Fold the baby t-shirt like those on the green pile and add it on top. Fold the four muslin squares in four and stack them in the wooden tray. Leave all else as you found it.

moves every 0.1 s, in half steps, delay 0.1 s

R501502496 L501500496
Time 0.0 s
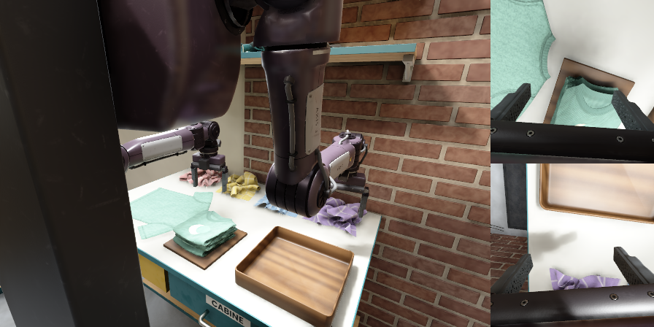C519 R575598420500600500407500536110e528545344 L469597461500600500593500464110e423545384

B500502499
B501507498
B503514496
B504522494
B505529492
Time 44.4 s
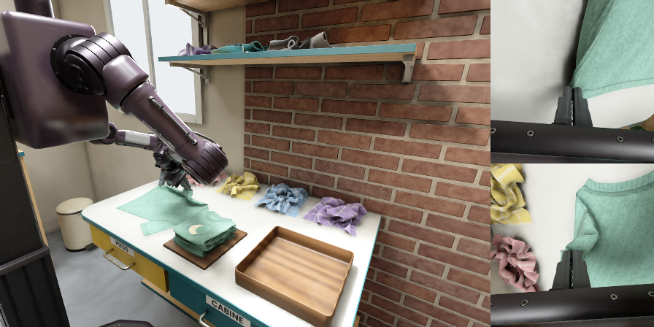C519 R441612494524585547461553425001e475549394 L397628537479589459459454421002e360551490

hold
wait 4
R497498495 L497494493505500497500
R497500493500500498500 L496490491512500494500
R496500491503500497500 L494488488516500491500
R494500490505500497500 L493486488521500488500
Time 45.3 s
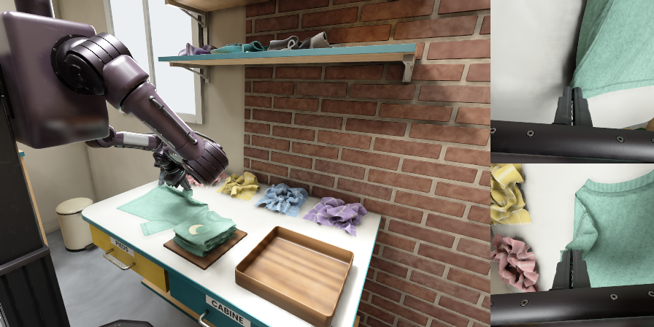C519 R441612494524585547461553425001e475549394 L397627536481591463458458419002e359555486

R492500490 L491488486523500489500
R494502490502500499500 L493490486523498489500
R494504488503500497500 L493490488524500487500
R494506488 L493492488524500487500
R493508488502500499500 L493492486523500489500
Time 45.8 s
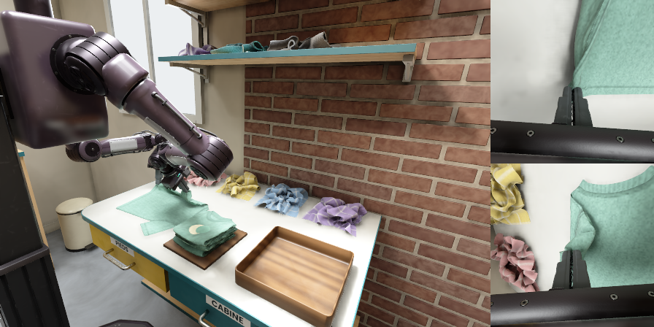C519 R440613491526582550463557426001e479545395 L395624533493599486455484412002e349565467

R493508488504500499500 L493492488523500489500
R493508486504500499500 L493494488524500487500
R493508486 L493498488524500487500
R493508488502500499500 L493498488524500487500
R493510488 L493500488524500487500
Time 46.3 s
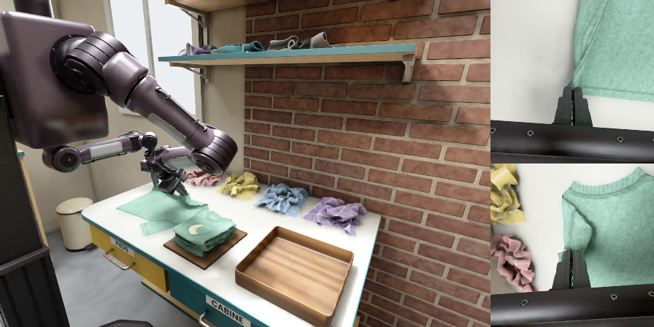C519 R438616488527581552463558428001e481543396 L394622530503600507455507411002e336568459

R493512488502500499500 L494502488524500487500
R493512488502500499500 L494502488524500487500
R494512488502500499500 L494502490524500487500
R494514488504500499500 L494504488524500487500
R493516488 L495506487524502487500
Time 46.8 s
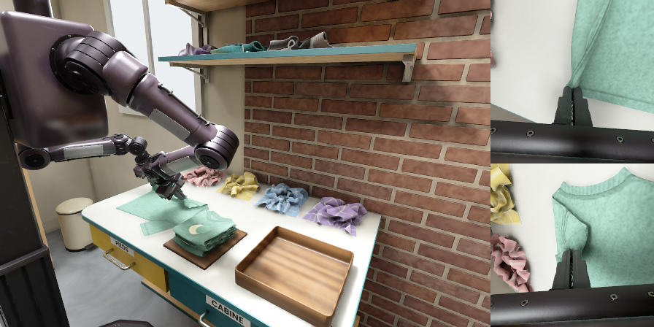C519 R437619485528580553464560429001e483540399 L392623527514595529457532416002e310564463

R494518488 L495508487524502487500
R494522488 L494512488524500487500
R495524487 L493514488524500487500
R496520489 L494512490519500490500
R496516491 L496510493514498493500
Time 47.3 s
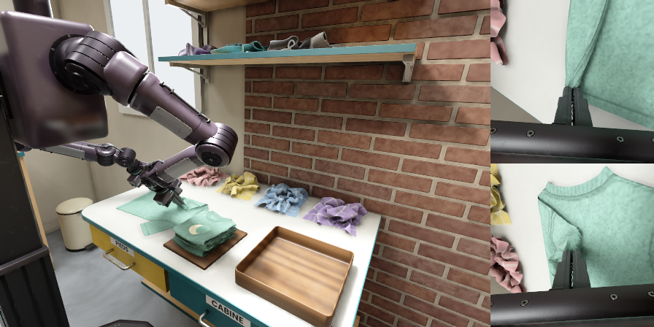C519 R435625482528579554464561430001e482540402 L391626523526584549462555426002e293552478

L497506495509498496500
R499502498
hold
L500498498
hold
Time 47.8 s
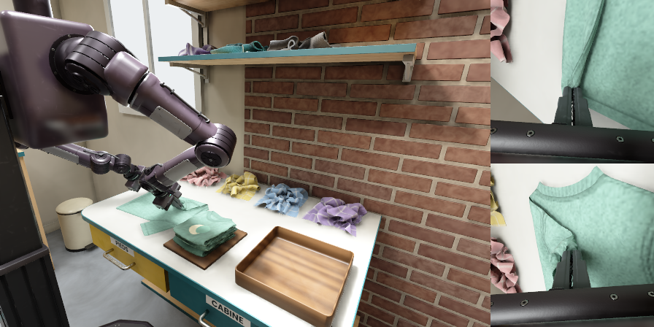C519 R434627481528579554464561430001e482541403 L390628523528579555464561429002e293551479

hold
hold
R494502492 L499500498498502501500
R487504487496500501510 L497502495493502504510
R485504486491500504505 L497504493488500506505
R487504487490500506509 L497502493486500507509
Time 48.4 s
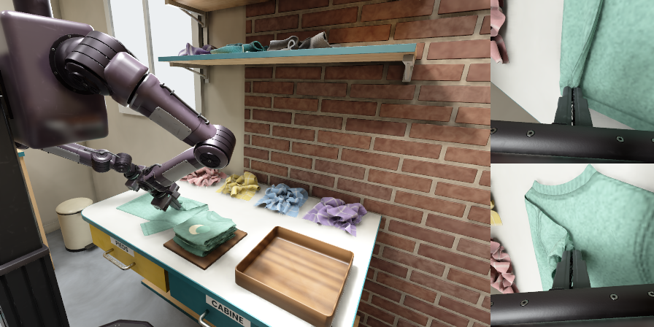C519 R433628480527581552463559428001e481541403 L390628522526582551462558427002e292551479

R490502490488500507500 L497500493484500509500
R494500492486500509515 L496500493484500509505e510514484
R494500490484500509500 L496500491484500509500
R494500488484500507508 L496500491484500509517
R493498488486500507500 L494500488486500509500
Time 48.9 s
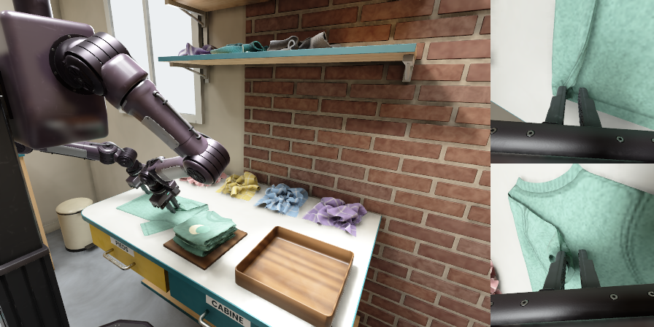C519 R430628477521589540459545420019e475550392 L389629521519591536458541419020e296556473

R493500488486500509504 L493498488486500509504
R491500488484500509500 L493500486484500509500
R491500486484500507500 L493500486484500507500
R491500486484500507500 L493500486486500507500
R491500484484500509500 L491500484488500507500
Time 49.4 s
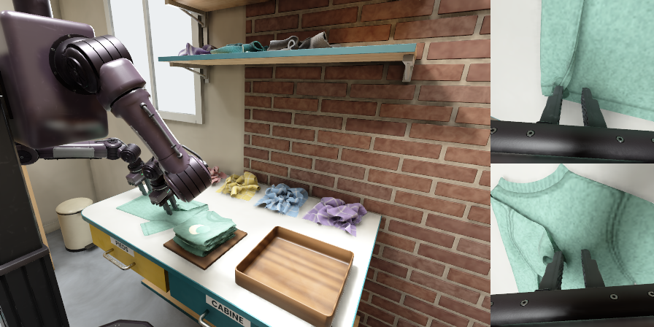C519 R428629474515595527457531415023e466557387 L387629518513596524456527414024e303562464

R491498484484500509500 L491498484488500507500
R490500483486500507500e443526505 L491498484488500507500
R491500486488500506500e453520510 L493500484490500506500
R494500488491500504500e457516507 L494500488493500504500
R496498493495500503500e472508506 L497498493
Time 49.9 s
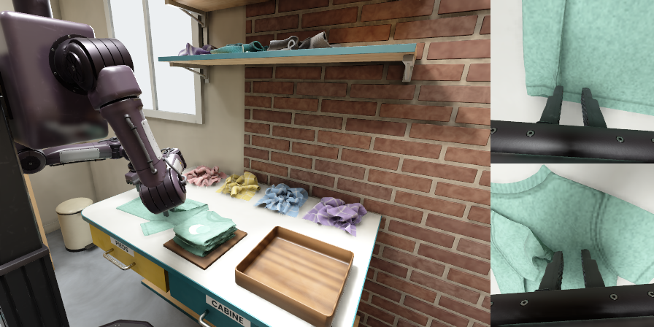C519 R426629470507599514455515412023e449565386 L385629514507599513455514412024e314567454

Re491502504
L500498498500500500500
hold
R500496498498500500500 L499496498
R497486493495500503500e446514502 L496486493495500503500
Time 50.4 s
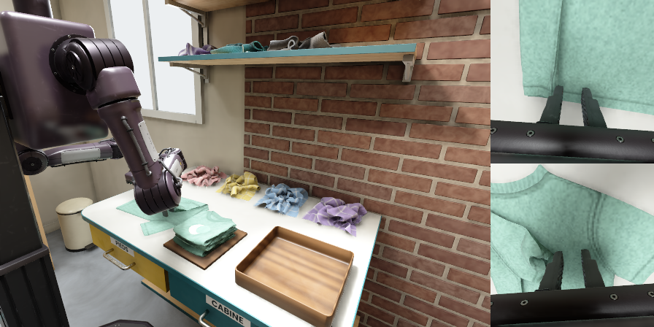C519 R426628470507599513455514412023e448566386 L385629513506599512455514412024e315567454

R494480488491500504500e406518497 L494476490491500504500
R495486487493500503500e426512499 L496482491493500503500
Le511502480
hold
Le493498486
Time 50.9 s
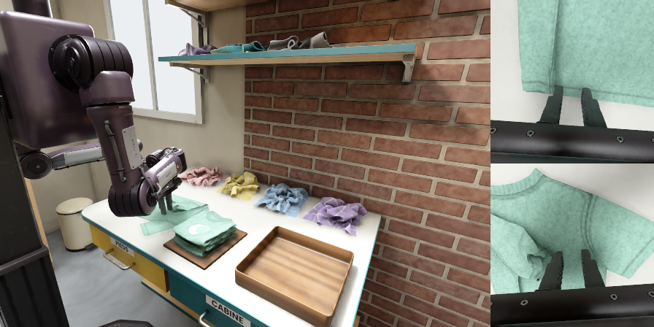C519 R425626468504600508455509411023e433569386 L384626512505600508454509411024e323568446

hold
Le493498486
hold
Le494498492
Re494500492
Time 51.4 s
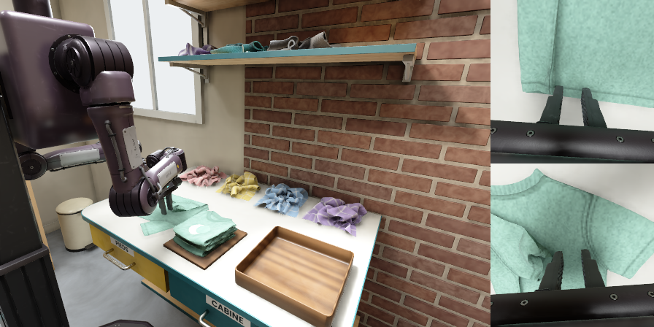C519 R425626468504600508455509411023e433569386 L384626512505600508454509411024e322568442

Re488502483
Re487500476
Re491498477
Re495498478
Re498498481
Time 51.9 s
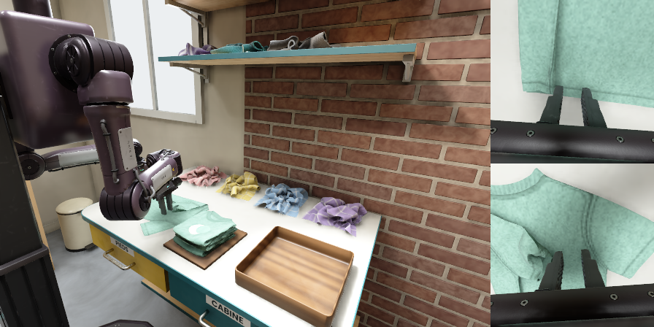C519 R425626468504600508455509411023e431569381 L384626512505600508454509411024e321568442

Re498498483
R500498500e498498483
Re499498485
hold
Re500498490
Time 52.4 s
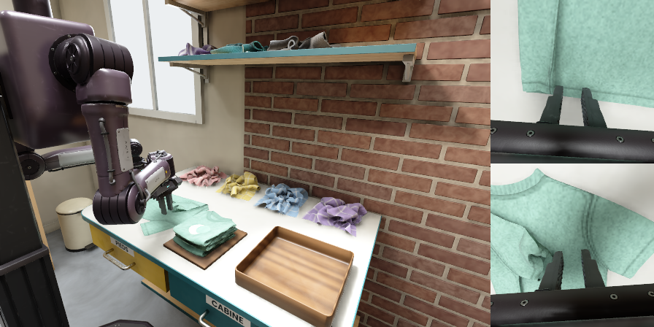C519 R425626468504600508455509411023e430568376 L384626512504600508454509411024e321568442

R499496496500500500503 L497496495500500502500
R494478482491500504500 L491478484491500504500
R490460471484500509500e449502500 L484458472484498507500
R486454464488500506500e461498489 L479450464488498506500
R484454461e481494475 L476450460
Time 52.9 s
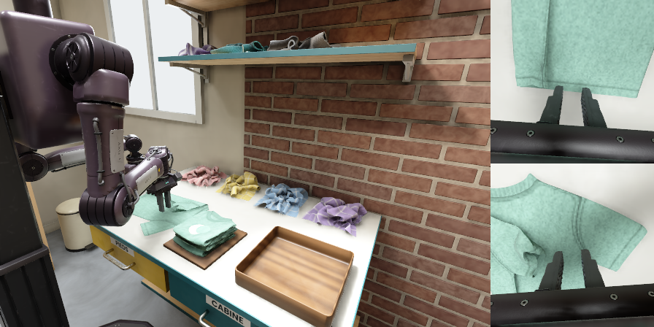C519 R424620464500600500455500411025e423568374 L382620508501600500455501411024e326568438

R487454460e491492467 L475452455e480488461
R485456458e492492465 L473458455e476486460
R486464462e493492470 L475466459
R488476471e497494477 L481476467
R493488484e499496487 L490486481e484494490
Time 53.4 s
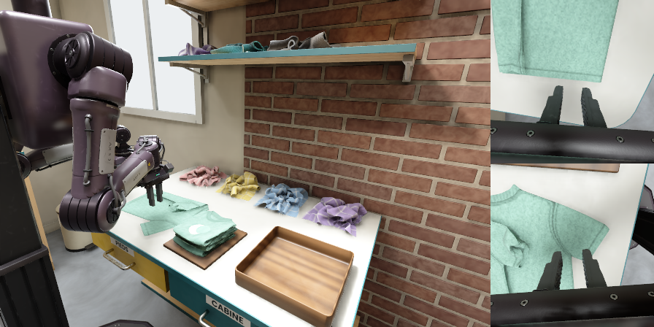C519 R420609454501600500455500411026e420566365 L375608497501600500455500411024e323564426

Re499498498 Le491498502
hold
hold
L499500498
R499498498
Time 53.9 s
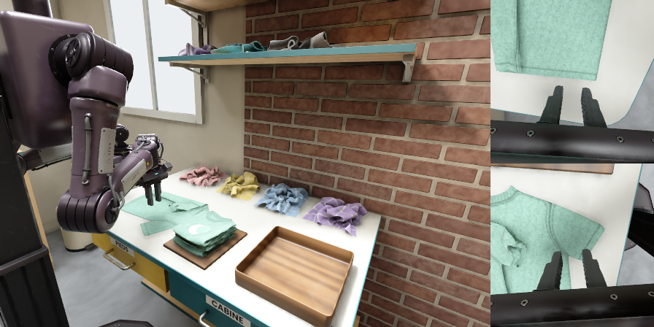C519 R419608453500600500455500411026e420565364 L374607496500600500455500411024e321563425

R497498495500504500500 L497500495
R494500492500508500500 L494500490
R491504488500514500500 L491502486
R488506483500522500500 L490504479
R486510482500526500500 L491508477500502500500
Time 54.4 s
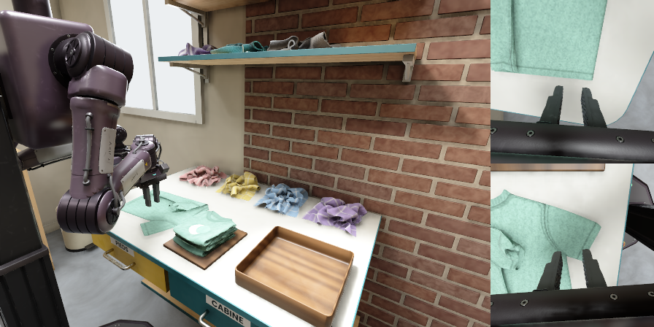C519 R418608450500600500445500417026e422564361 L373608493500600500455500411024e318562422

R485514484500526500500 L490514479
R489518485500524500500 L490518483
R489520487501524502500 L491522484
R490524490501526502500 L493526486
R492526490500526500500 L493528488502500500500
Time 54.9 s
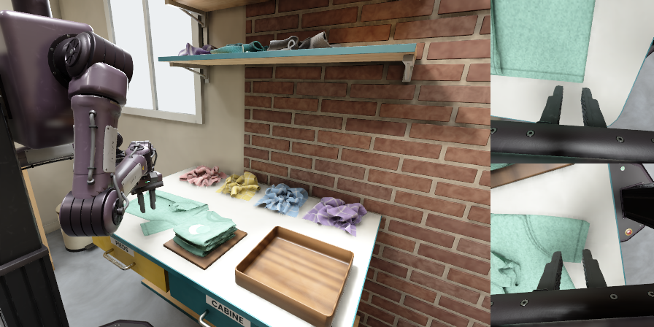C519 R414614447499600500426500433026e426563358 L371614488500600500454500411024e312560421

R494528492500524500500 L494530490
R495532495500524500500 L496532493
R495536495500522500500 L497536493
R499542496500520500500 L497542495
R499544498500512500500 L499544498500500500500
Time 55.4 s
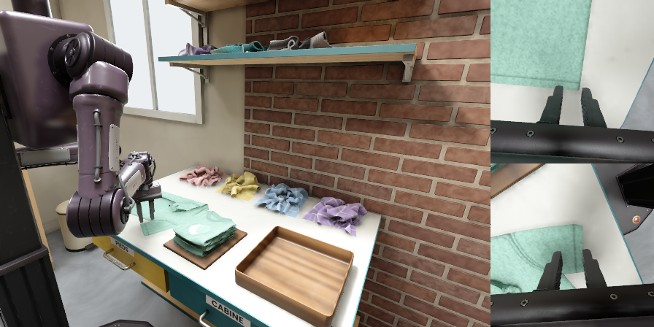C519 R413622446500600500414499449026e429563357 L370623486500600500454500411024e307559423

R499544498 L500544500
R498534500 L500534500
R500514500502500500500
hold
hold
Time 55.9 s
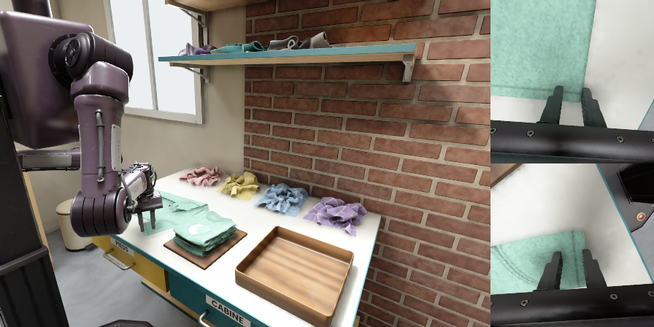C519 R413631446499600500412499452026e430563358 L370631487500600500454500411024e305560427

L499500498
R500502498
L500502498
R499504498 L500504498
R499504498500500500497 L499504498
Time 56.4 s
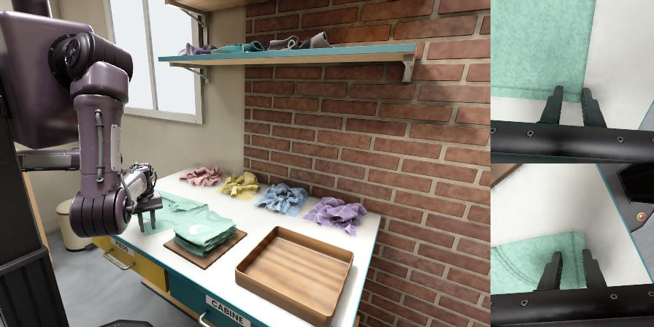C519 R413631446499600500412499452026e430563358 L370632487500600500454500411024e305560427

R500504500500500500496 L499504498500500500497
R500504500500500500509 L499506498
R500504498500500498504 L500506500500500500492
R502504499
R504504501500500500490 L500506500498500501496
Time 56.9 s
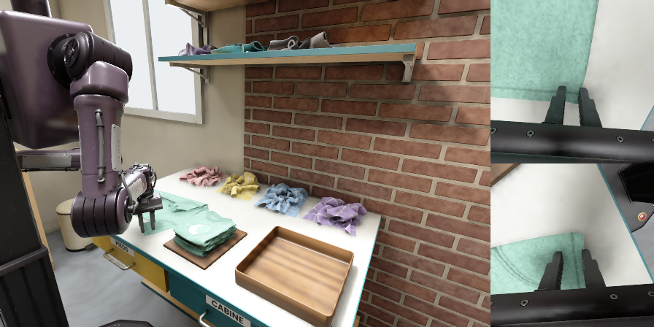C519 R414632446500600501412500452026e431563358 L370632487500600501454501411016e304560428

R504504501 L500506502
R504504501 L500506502500500500497
R504504501498500500494 L501504504
R506504501498500500492 L501504502500500500497
R506504501 L501506504
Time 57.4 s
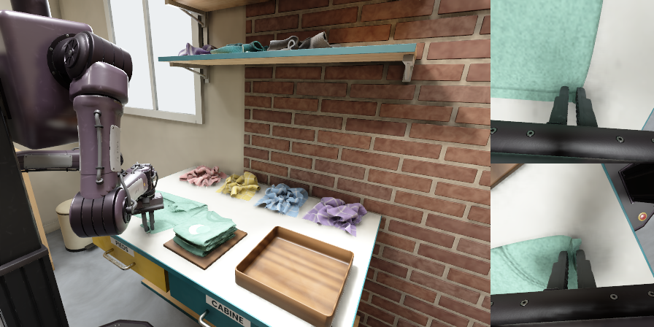C519 R414632446500600500412500452005e430563359 L370632488500600501455501411004e305560428

R504506501 L501506502500500502495
R506506501 L501504504
hold
L501506502
hold
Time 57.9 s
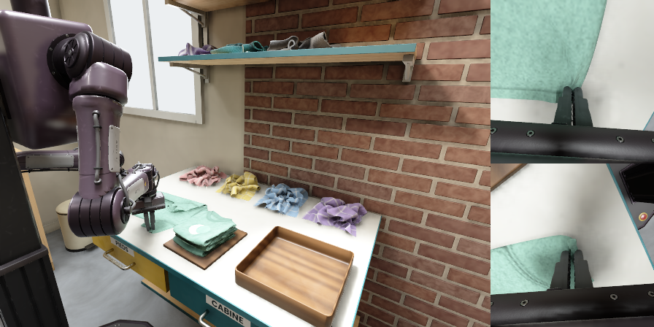C519 R415632447500600500412500452005e429563359 L370632488499600500454500411002e306561429

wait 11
R500500500
hold
hold
hold
R500500500
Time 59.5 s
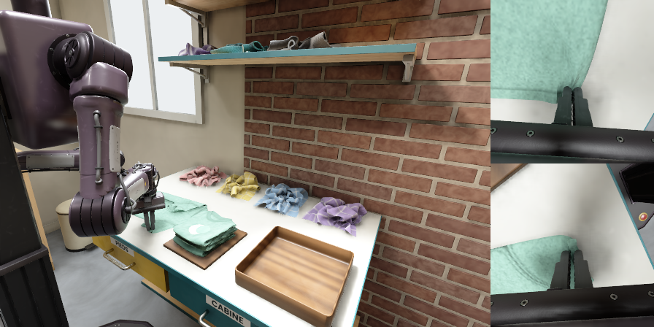C519 R415632447500600500412500452005e429563359 L371632488499600500454500411002e306561429

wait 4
R500500500500500500504
hold
hold
hold
R498500500500500500495
hold
hold
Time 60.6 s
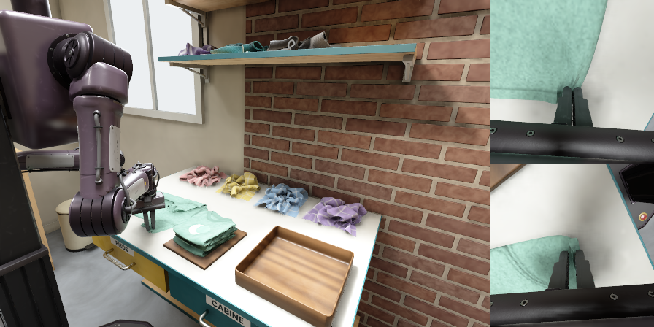C519 R415632447500600500412499452008e429564359 L371632488499600500454500411002e306561429

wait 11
R500502500
hold
hold
R502500500504498499500 L500504500503500497500
R504496501507496496500 L500500500508500494500
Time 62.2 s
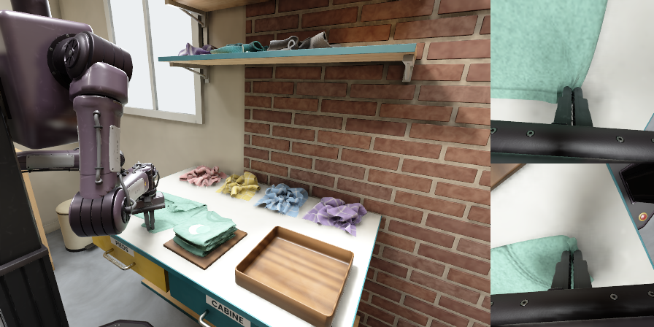C519 R415632447500600500412500452003e429564359 L371632489500600501454500411002e306561429

R504488501510492494500 L500496500512500493500
R503478503512490493500 L500492500514502491500
R503472507512488493500 L500488500516502491500
R503472505512488493500 L502488500516500491500
R501472504512488494500 L501486502514500491500
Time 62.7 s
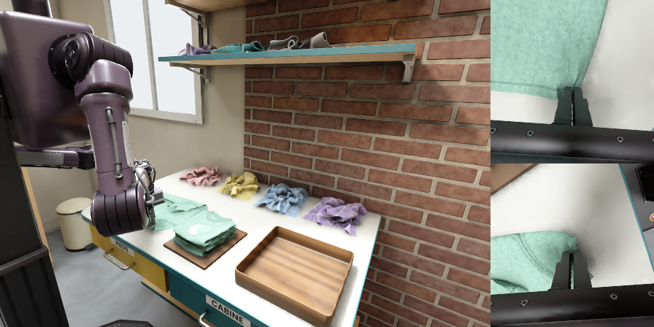C519 R416627449506599510417510445003e440561358 L371630489507599513454515412002e294556435

R503470507510488494500 L501486502512500493500
R507466512506486493500 L503484503510500494500
R510464519503484495500 L503484505507500496500
R512466521503482497500 L504484507505500497500
R511468523500484498500 L504486509
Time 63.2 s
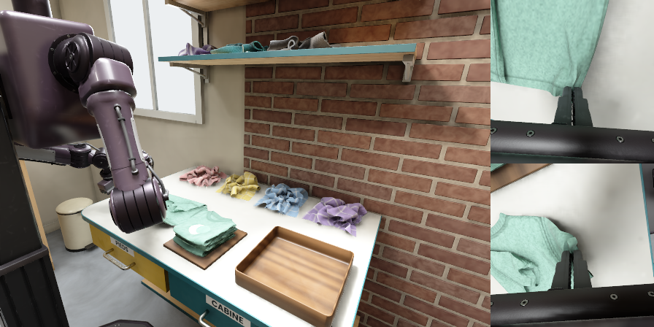C519 R418618452509598518426518435003e448560359 L372626490512597522456526414002e284551445

R511474523494486499500 L506486510495500503500
R513478524492486500500 L506488510490500506500
R515480524489486502500 L504490509488500507500
R515484526489486504500 L504492509486500507500
R515486526489486504500 L504494511486500507500
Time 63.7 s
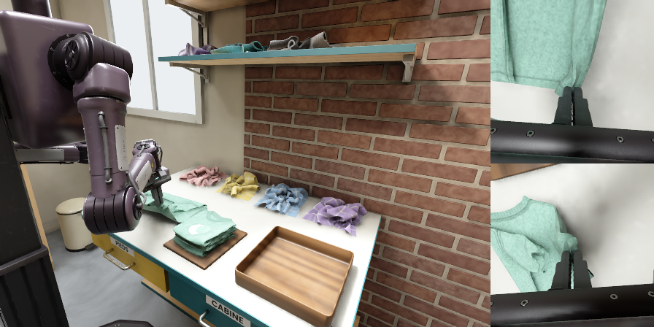C519 R422611460506599512436513424003e433565363 L373623493508598515455517413002e294557436

R515488526489486504500 L504494509488500507500
R514490528491484504500 L504494509488500507500
R514492528491486504500 L504496509488500507500
R512494521491488502500 L504496507488500506500
R509496514494492501500 L505498505493500504500
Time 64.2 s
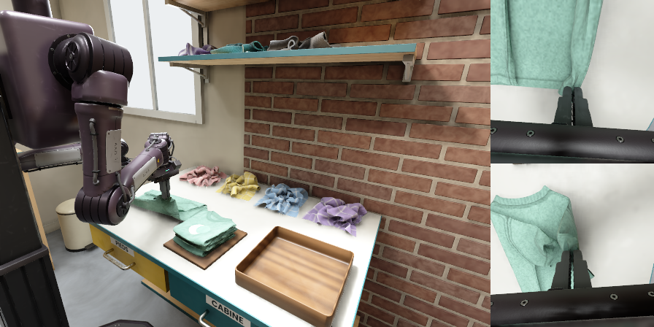C519 R426609468500600502446502416003e420568376 L375622497502600503454503411002e313563428

R504496507498496501500 L502498500497500503500
hold
hold
hold
hold
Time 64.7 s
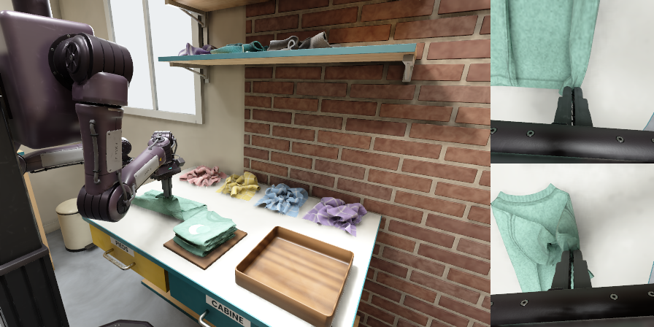C519 R427608469500600500449500414003e419568381 L375622497500600500454500411002e317564429

L500500498498500500500
hold
hold
hold
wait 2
Re519502496
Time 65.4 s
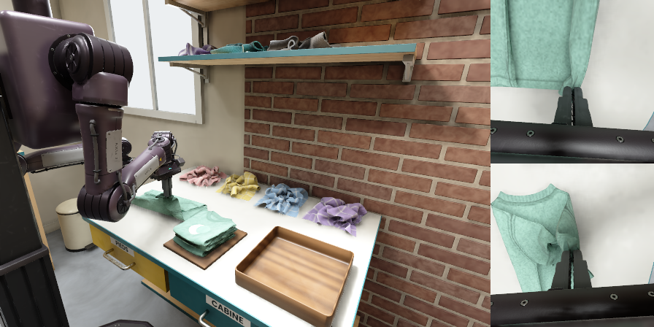C519 R427608469500600500449500414003e419568381 L375622497500600499454500411002e318564428

Re536502494
Re538500496
Re535500500
Re536500504
Re535498508
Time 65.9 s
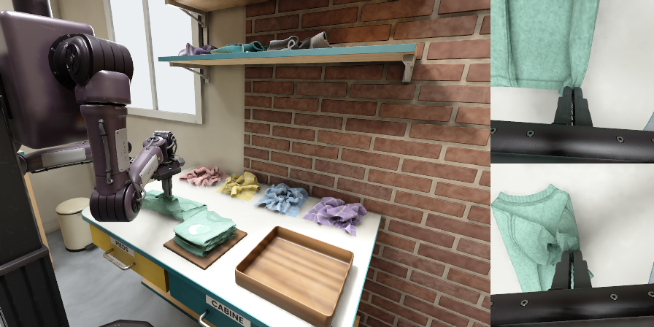C519 R427608469500600500449500414003e427569380 L375622497500600499454500411002e318564428

Re534498512
Re536498514
Re537496519
Re536496521
Re535494525
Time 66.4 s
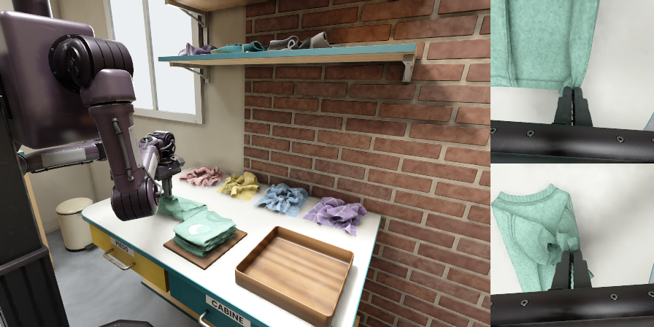C519 R427608469500600501449500414003e437568383 L375622497500600499454500411002e318564428

Re537492527
Re538490531
Re537488533
Re539486536
Re540484538
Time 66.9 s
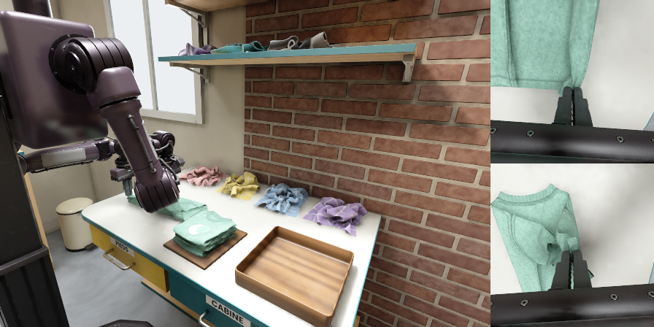C519 R427608469500600501449500414003e447565390 L375622497500600499454500411002e318564428

Re540480540
Re528484529
hold
hold
hold
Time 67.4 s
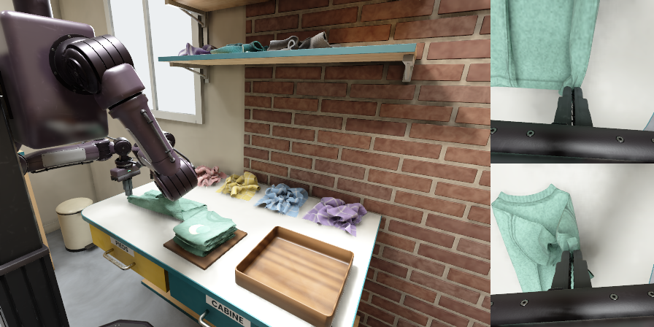C519 R427608469500600500449500414003e456562398 L375622497500600499454500411002e318564428

hold
R500500498 L500500500
hold
R498500500e488492499 Le496488507
R498500500e478486497 Le493476511
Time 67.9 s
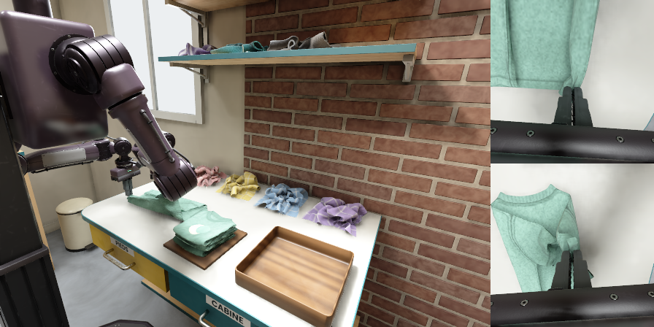C519 R427609469500600500449500414003e455562398 L375622497500600499454500411002e318564428

Re467484492 L499500498e491472512
Re460484487 Le491470514
Re450482486 Le490466516
Re442480485 Le492464519
Re435478487 Le492464519
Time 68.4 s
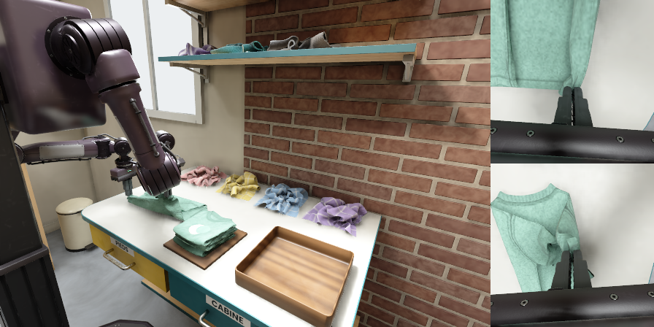C519 R427609469499600500449500414003e443556394 L375622497500600500454500411002e315554432

Re430476490 Le492464517
Re428474494 Le494466515
R500498498e429472496 Le494468515
Re437474498 Le495474513
R500498498e451478499 L500498498e498480510
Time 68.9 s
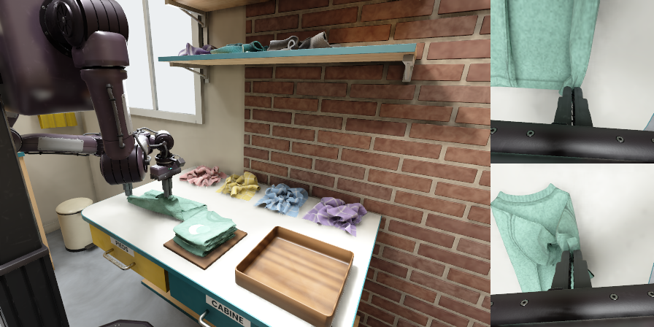C519 R427609469499600500449500414003e424549392 L375622497500600499454500411002e313545437

Re469484499 L500496498e499486506
R500498498 Le500494502
L500498498
hold
hold
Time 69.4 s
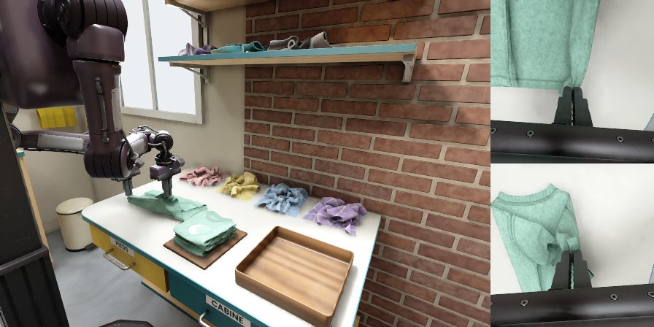C519 R427609469500600500449500414003e419547392 L375622497500600499454500411002e313543437

hold
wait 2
Re508500492
Re515502481
Re516502475
Re512502474
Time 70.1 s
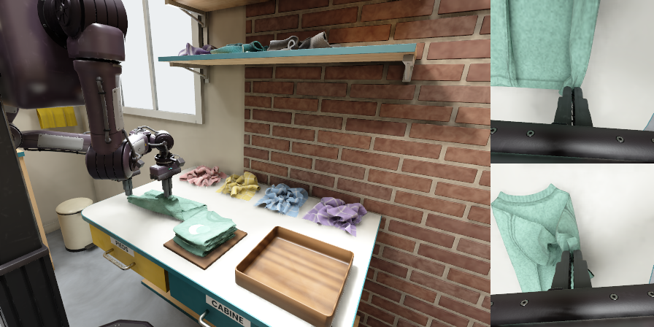C519 R427609469500600500449500414003e422547388 L375622497500600499454500411002e313543437

Re505500477
Re503498478
Re503498480
hold
Re502500482
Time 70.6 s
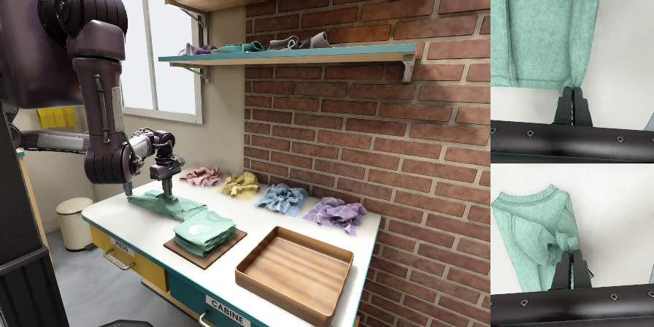C519 R427609469500600500449500414003e424547383 L375622497500600499454500411002e313543437

hold
Re501498486
hold
hold
hold
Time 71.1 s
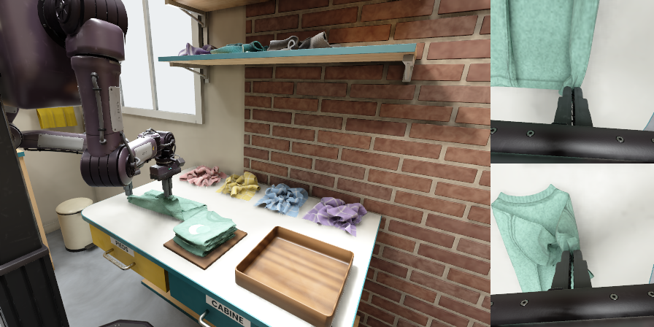C519 R427609469500600500449500414003e425547380 L375622497500600499454500411002e313543437

hold
hold
R501498502500494500500 L500498500498500501500
R504496509498490501500 L502498500495500503500
R509496516495488503500 L503498503493500504500
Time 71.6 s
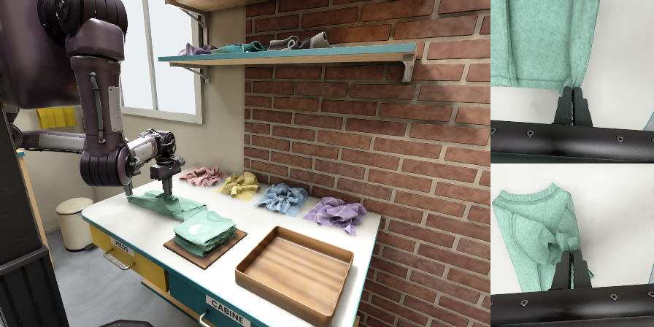C519 R427608470500600500451500413003e424547380 L375622498500600498454498411002e314543437

R512498521495486503500 L504498507490500508500
R511498523495484503500 L503498507488500507500
R511498523495484503500 L505496505488498507500
R511498523495484503500 L503498505488498507500
R512502521495484503500 L503500507486500507500
